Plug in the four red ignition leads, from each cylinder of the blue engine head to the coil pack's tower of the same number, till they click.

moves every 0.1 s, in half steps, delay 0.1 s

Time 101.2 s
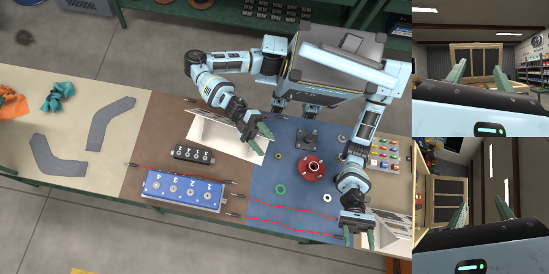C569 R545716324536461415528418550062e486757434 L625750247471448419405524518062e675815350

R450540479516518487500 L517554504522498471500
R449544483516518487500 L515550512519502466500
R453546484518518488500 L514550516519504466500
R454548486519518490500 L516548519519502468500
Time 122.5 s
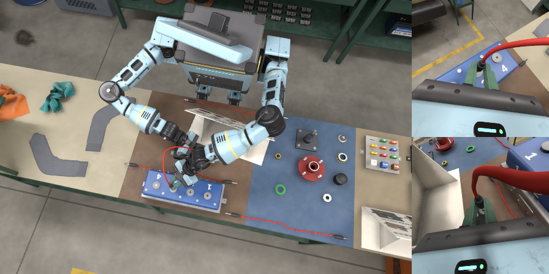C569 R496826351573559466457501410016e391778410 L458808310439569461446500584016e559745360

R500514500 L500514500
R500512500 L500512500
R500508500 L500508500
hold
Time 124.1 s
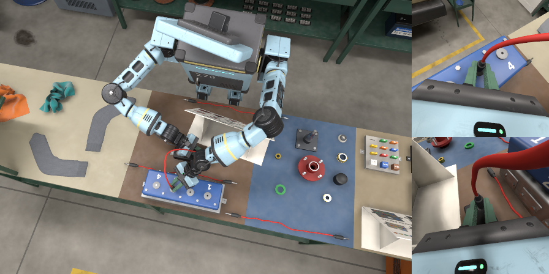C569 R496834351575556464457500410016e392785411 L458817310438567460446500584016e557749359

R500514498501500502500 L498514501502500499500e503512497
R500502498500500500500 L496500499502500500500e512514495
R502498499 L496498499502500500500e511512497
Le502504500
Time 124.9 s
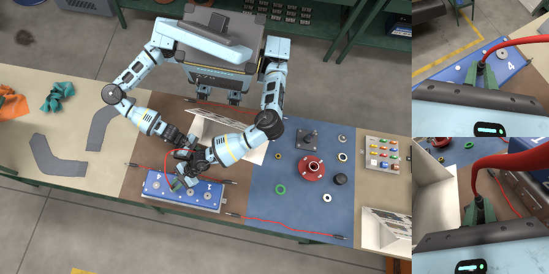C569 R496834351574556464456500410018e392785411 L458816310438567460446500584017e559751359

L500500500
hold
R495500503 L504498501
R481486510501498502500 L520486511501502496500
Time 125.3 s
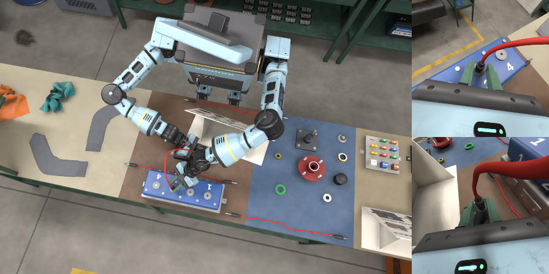C569 R496834351575556463457499410027e392785411 L458816310437567460446500584027e559750359

R466468518504498509500 L540470521500504492500
R456446526506498518500 L565456529502506484500
R451432529508498525500 L584452536505508479500
R453426529511498530500e482418512 L592450536506510475500e570442516
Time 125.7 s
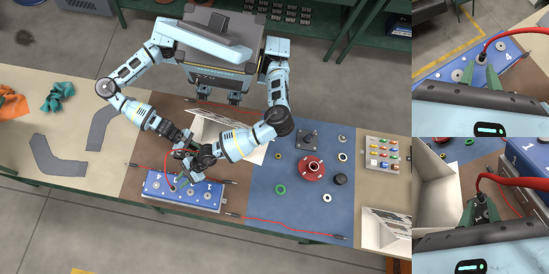C569 R488825355569564466458498409027e387777414 L469808315442572462449504586027e567743359

R458428528512496532500e492416506 L594454535506510470500
R462430525512496534500 L595454533506510469500
R465430524512496534500 L597454533506512469500
R469430523514496535500 L599456534508514467500
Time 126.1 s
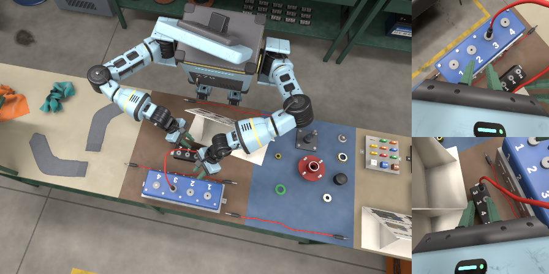C569 R479809361553581473461495408027e384760417 L489797322456584469457510590027e582731364

R470430521514496535513 L599456532509512465513e548464529
R472432520512496534500 L600454530507512465500
R472432520512496534522e529432491 L601454532507514465524
R473430518512498534500e533430492 L602452530507514465500
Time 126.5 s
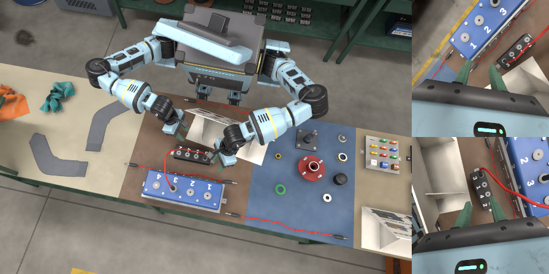C569 R472794366531593482465494407047e388746415 L511787329476594477469515594047e594724370

R475432518512498534510e535436492 L602456530507512465510e518484517
R477438517511496530500e535446492 L592460526507512467500e536494520
R480450513510496525500e531456493 L581468523507510471500e534508511
R487460509507498520500 L560472515505508479500
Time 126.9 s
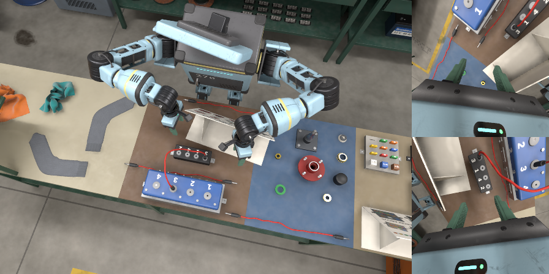C569 R467779370509599490468494405062e395733414 L532778335498598482482517597062e603720376

R490472506504500516500 L543482511504506485500
R495486503502500507500 L521490505
L506498501501500496500
hold
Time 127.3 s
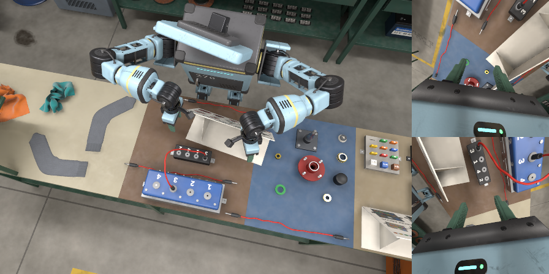C569 R465774372500600493469494405062e399728414 L540774338506599484487516598062e607721377

hold
hold
hold
L500500500 B497501500
B487504500
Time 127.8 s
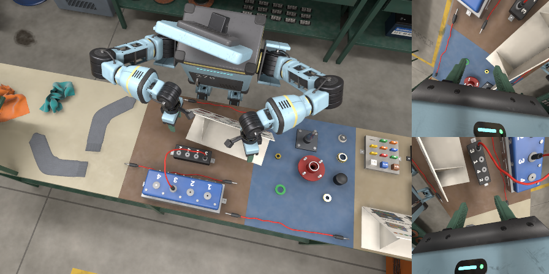C569 R465774372500600493469494405062e399728414 L540774338507599485487516598062e607721377

B473509500
B460513500
B451516500
B446518501
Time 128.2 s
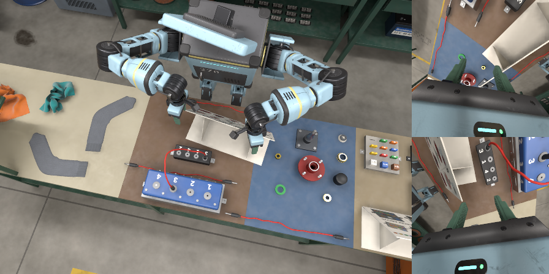C569 R472774383501600494469494405062e404728423 L546774349507599485487516598062e612721387

B445519501
R499502498 B447518500
B453516500
B462513500
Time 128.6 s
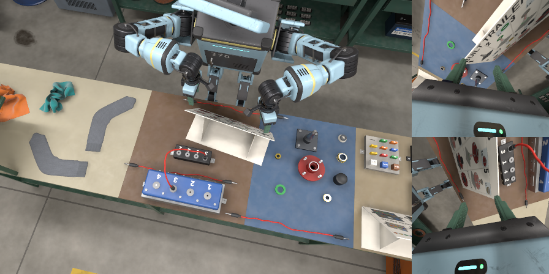C569 R485774405500600493470494405062e417728445 L560774371507599485487516598062e625721409

B475508500
B489503500
R494504490502500500500
hold
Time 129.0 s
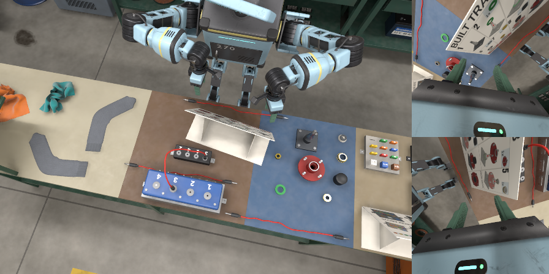C569 R490774414500600493470493405062e424728456 L565774380506599484487517598062e632721420

hold
hold
hold
hold
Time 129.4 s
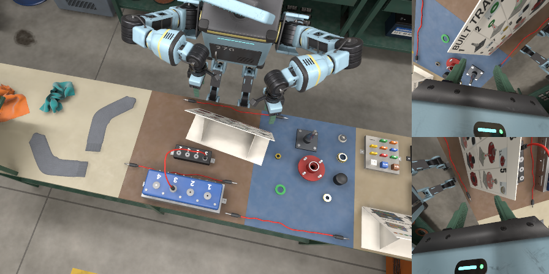C569 R490774413500600494470494405062e424728455 L565774379507599485487516598062e632721419

hold
hold
hold
R493520511502500507500 L513518512500504492500
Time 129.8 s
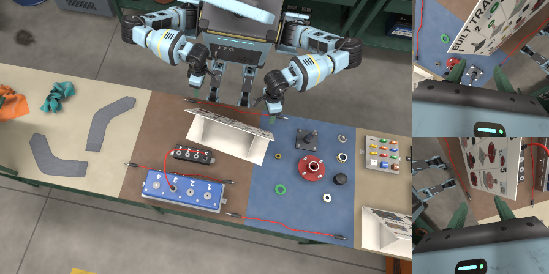C569 R490774413500600494470494405062e424728455 L565774379507599485487516598062e632721419

R485544519506498516500 L527540525502506484500
R480564528509498523500 L538560539504508478500
R478576536509498529500 L546572547505510472500e505508497
R477582540510496532500e521508476 L549578552506510470500e505520489
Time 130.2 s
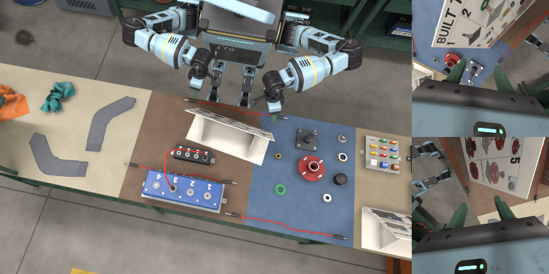C569 R486785418487599498471494404062e425729454 L571784386519597486494516599062e633722419

R477582540511496530500e525510473 L548578554506512470500e507532481
R479582540511498530500 L549580552506512470500e497532479
R480580538511498530500 L547580549506510470500
R478580536511496530500 L545580549505510472500
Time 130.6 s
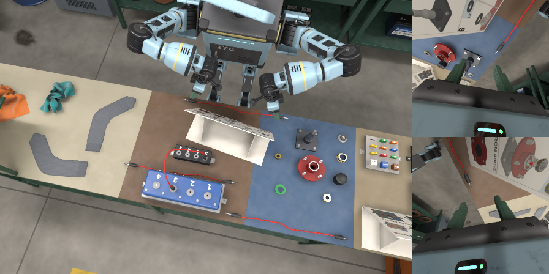C569 R482803427464593505475496403062e430732448 L582802397539591487505512599062e634728416

R478582536511496530500 L543580548505510472500
R481582534510498527500 L541580548506510470500
R483580533510498527500e552542458 L540580543505510472500e451536465
R485574527508496525500 L534576536506510475500
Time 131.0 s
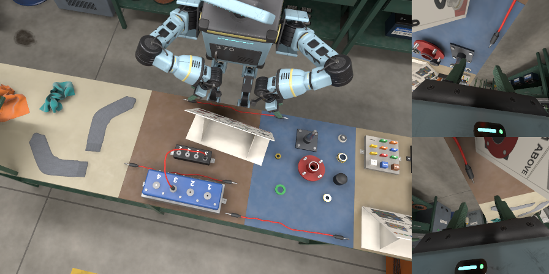C569 R477821434444582511478498403062e438740438 L591820407557581486515506599062e627735409

R489564520507496520500 L528566528505508479500
R493550513505498514500 L518552519504506485500
R496534507504500509500 L510536511502504490500
R500516502 L503518505
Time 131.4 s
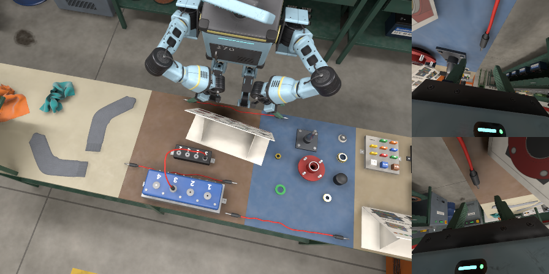C569 R475834438433573514480500402062e448750431 L596833413567573485521500598062e618744403

R500506502
R500500500 L500502500
hold
R500502498500500500472 L500502498500500500472
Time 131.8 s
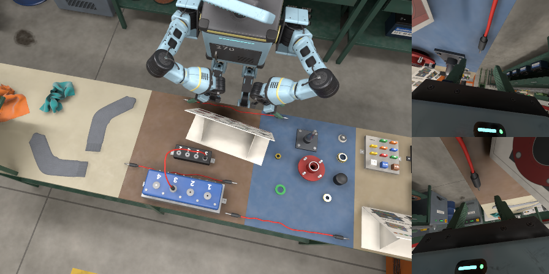C569 R475835438432572514480500402062e449752431 L597835413568572485521500598062e616746402

R502516499 L503516497498498500500
R502534499 L505534495
R502544500 L503546497500498498500e494546490
R500546500 L500550498e502556490
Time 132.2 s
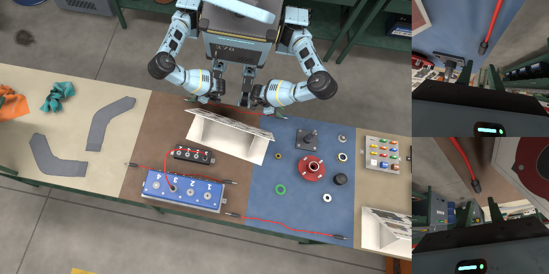C569 R475840438432572514480500402034e450755430 L597840412568572486520500598034e616749401

R500540500 L500542500e501548494
R500530500 L500530500e501526496
R500518500 L500520500e494516499
R500510500 L500512500
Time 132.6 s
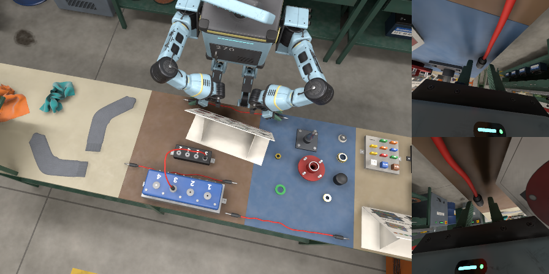C569 R475848438432572514479500402034e452761428 L597848412569571486520500598034e615759400

L500504500
L500502500
hold
R500500500500500500466 L500500500500500502466
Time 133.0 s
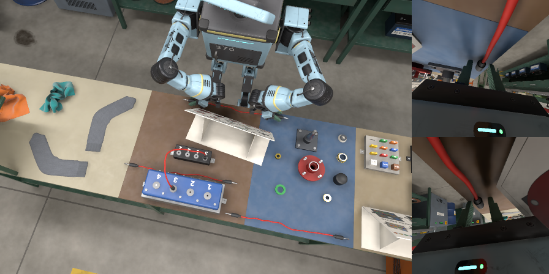C569 R475849438432572514480500402034e452762428 L597849412569571486520500598034e615760400

hold
L500500500500500500500
hold
hold
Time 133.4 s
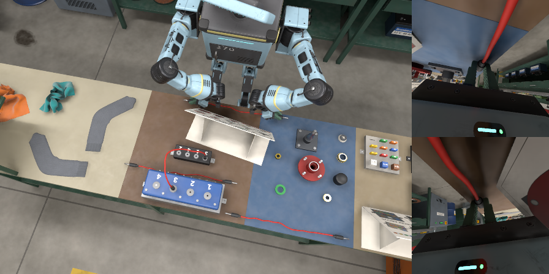C569 R475849438432572514480500402016e452762428 L597849412568572486520500598016e615760400

R500502500
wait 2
R505480497497502495500 L492476498500500506500
R508456494495502488500 L482448497500498515500
R511434490492504483500e468440519 L469426492501496521500
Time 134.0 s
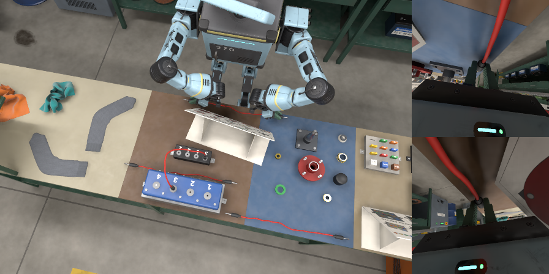C569 R476846437434574514479499402016e451761429 L596846412566574486520501598016e616758400

R514422487492506482500 L460418488504496524500
R513416481491506479500 L454412480504498526500
R512416478491504479500 L450414477501498527500e536442528
R510418478492504482500 L449416474502496525500e527448525
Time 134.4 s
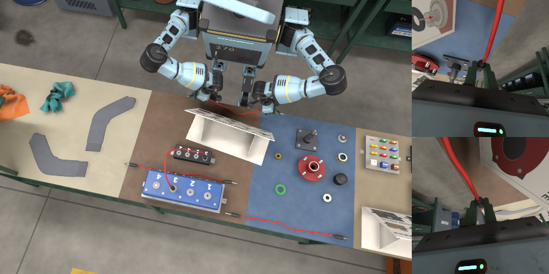C569 R478829434446584510475496403016e442747434 L587827409551585489517503598016e626745405

R510418476492504482500 L447416474502496525500
R509418473491504479500 L445418471504496526500
R509416471491506479500 L444418469504496526500
R507418471490506481500e471462540 L444420469502498525500e504490507
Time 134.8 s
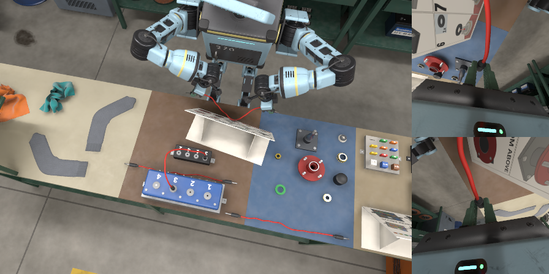C569 R481810429460591506472494404016e433737443 L575809403534594492514504599016e631736410

R507418471490504481500e475464539 L442418469501498527500e501474513
R509418471491504479500e476472535 L443420467501496527500e490466514
R507418471493504480500e479478532 L441420466502496525500e488474507
R506416469490504481500 L441418466502496525500e483482502
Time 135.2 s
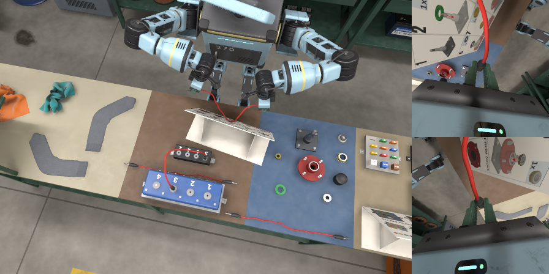C569 R483792423475597501467492406016e427730451 L563790396515599494511505599016e631731413

R507420467490506481500 L441420466502496525500e479482501
R507428471492506482500 L446430468500498523500
R506436475494504484500 L453438473499498520500
R503450480495502488500 L466454481500498516500
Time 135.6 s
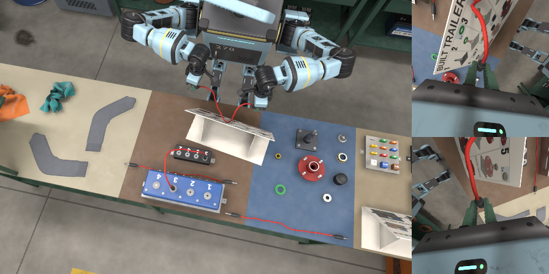C569 R484775416489599496462492408016e424726456 L551774389497600495508505600016e626727413

R502466486496502493500 L477468486501500511500
R501484494 L487484493
L497496497500500502500
L500500500
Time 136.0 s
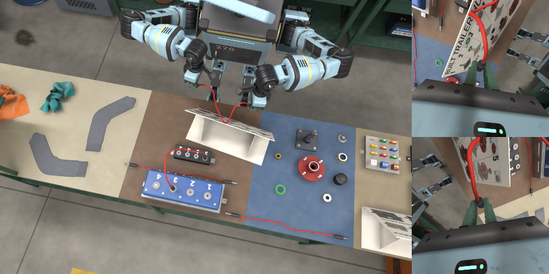C569 R484769414493600494461492408016e424724458 L546768386491599496507505600016e624726412

hold
R502500499499500498500 L499500498500498500500
R506498491496504493500 L496496491497492503500
R514496485491510487500 L495488480496484509500
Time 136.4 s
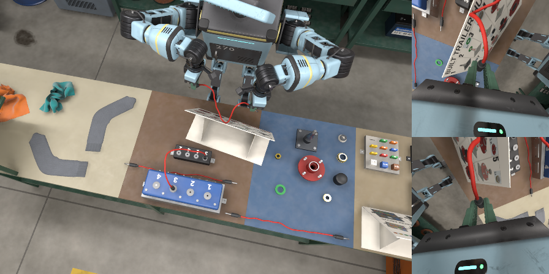C569 R485769414495600493460491409016e424724458 L546768386490599495505505600016e624726412

R525490473487514480500 L490476460492476514500e500490506
R535486461482516475500e498502501 L484464442491472518500
R539484452482518473500e500500500 L482454427491470518500
R542480451482518473500 L480448418489470518500
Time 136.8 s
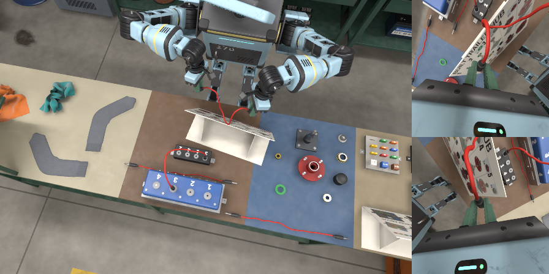C569 R491766407509598482449489415016e423725458 L543761376481597487486510598016e624724413

R544482449482518473500 L477448412489470518500
R546478448480518472500 L478444410489470518500
R547478446480518472500 L478444408490470516500e448490495
R545478446482518473500 L478444410490472516500e439486497
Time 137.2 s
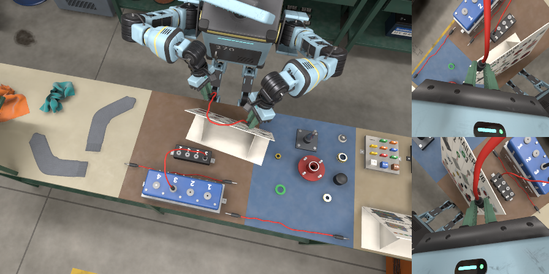C569 R501762395525591467435490424016e424726456 L539750357473593475462513592016e616723412

R540480450484516475500 L482448419490476514500e438488499
R536482458485514478500 L485456430493480513500
R526486470490510483500 L487466447494484509500
R518490480492508490500 L491476465495490505500
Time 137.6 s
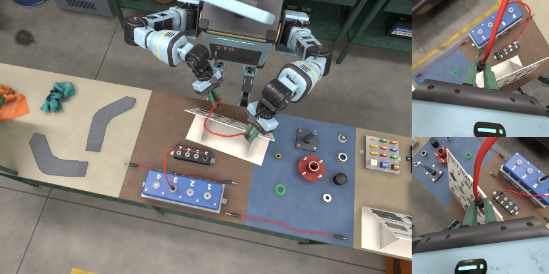C569 R509758385535581454425495434016e427727453 L535739340468588466446513583016e602721411

R511496488 L494486482497494503500
R505498497
hold
hold
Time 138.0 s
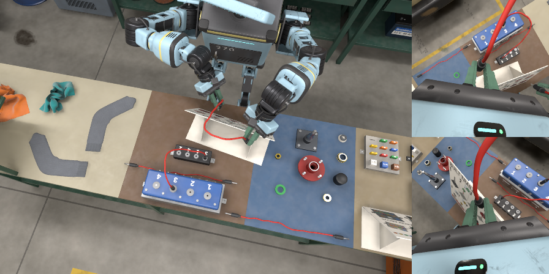C569 R511757383537579451424495436016e428727452 L534737337468587463443513581016e596721411

hold
Le499490506
Le497480512
Le496478515
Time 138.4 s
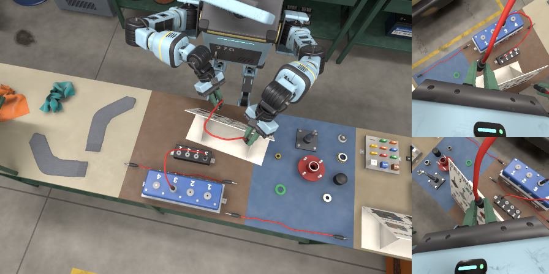C569 R511757383537579451424495436016e428727452 L534737336468587463443513581016e596720411

L500500500e496480515
Le494482515
Le492480516
Le490482514
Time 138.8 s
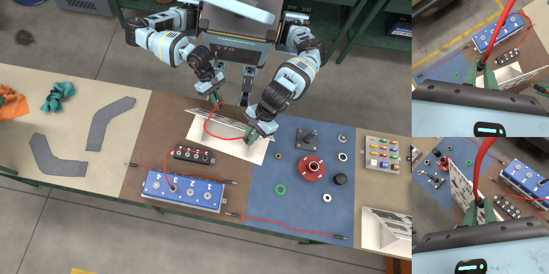C569 R511757383536579451424495436016e428727452 L534737337468587463443513581016e595716415

Le490482514
R500500500 L502498500e490482516
Le488486513
hold
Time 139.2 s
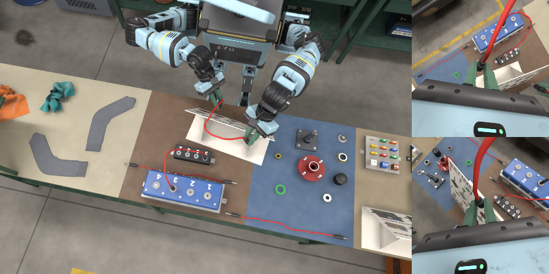C569 R511757383536579451424495436016e428727452 L534737337468587463443513581016e593712418

hold
hold
hold
B500499500
B501496500
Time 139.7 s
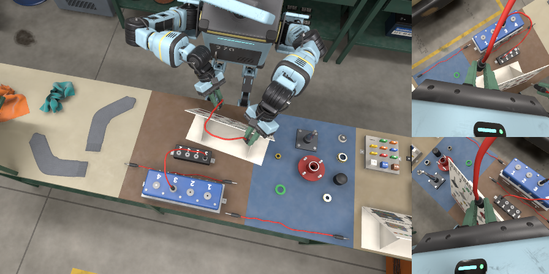C569 R511757383536579451424495436016e428727452 L534737337468587463443513581016e592711419

B502492500
L496500499 B503488500
B503484500
B504480500
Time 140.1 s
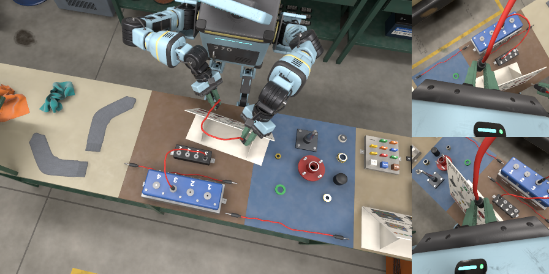C569 R507757383536579451424495436016e425727452 L530737336468587463443513581016e589711419

B505477500
B506473500
B506470500
B507468500
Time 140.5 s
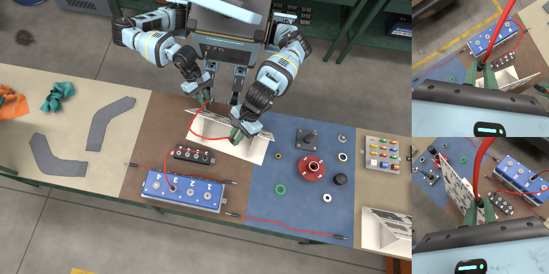C569 R497757383536579451424495436016e415727452 L519737336468587463443513581016e579711419

B507467500
B507465500
B508464500
B508462500
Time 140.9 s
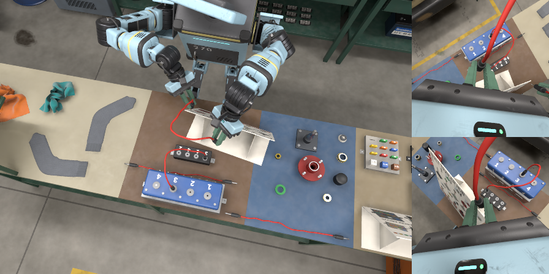C569 R481757383536579451424495436016e400727452 L504737337468587463443513581016e564711419

B508462501
B508462501
B508463500
B507464500
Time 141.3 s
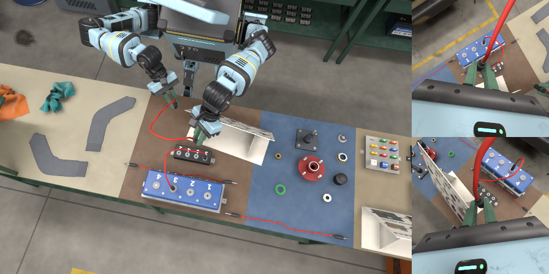C569 R464757383537579451424495435016e383727452 L487737337468587463443513581016e547711419

B507466500
B507468500
B507470500
B506473500
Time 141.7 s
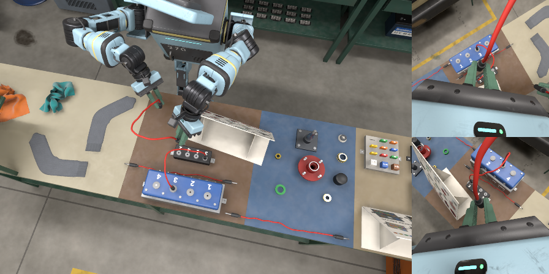C569 R449757384537579451424495436016e367727452 L472737337468587463443513581016e531711419

B505476500
B504479500
B503483500
B503487500
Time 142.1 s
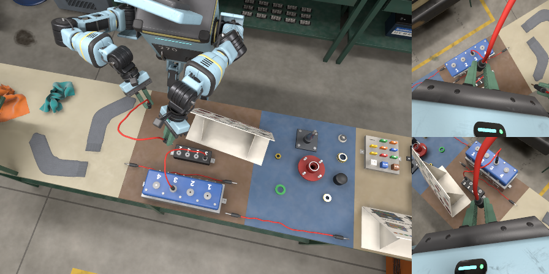C569 R438757384537579451424495435016e356727452 L461737337468587463443513581016e520711419

B502491500
B501495500
hold
hold
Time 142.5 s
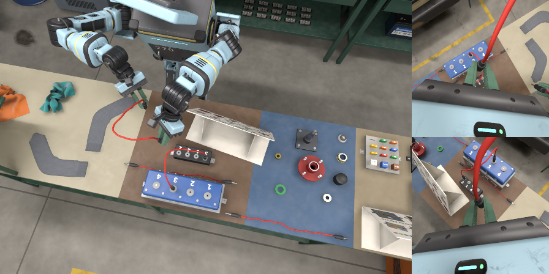C569 R435757384537579451424495435016e352727452 L458737337468587463443513581016e516711419

hold
hold
hold
hold
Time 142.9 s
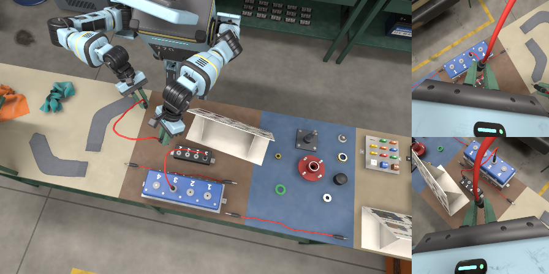C569 R435757384537579451424495436016e352727452 L458737337468587463443513581016e516711419

hold
hold
R515522491499502498500 L493524494499494504500e514506493
R529546483 L485550488496488507500e528512487
R542570472499502498500 L479574478496484509500e530524479
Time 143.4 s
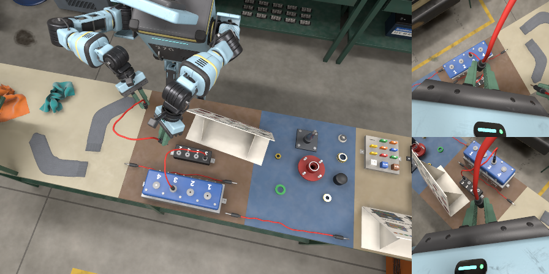C569 R436758383537579450423496436016e352728451 L457738337468587462441513580016e517712419

R552578466497504495500 L476584473493480513500e528534470
R555586464497504495500 L472592472493480513500e523544469
R555588464495502495500 L472592472493480513500e510544470
R555584463495502495500 L472588472493478513500e499542473
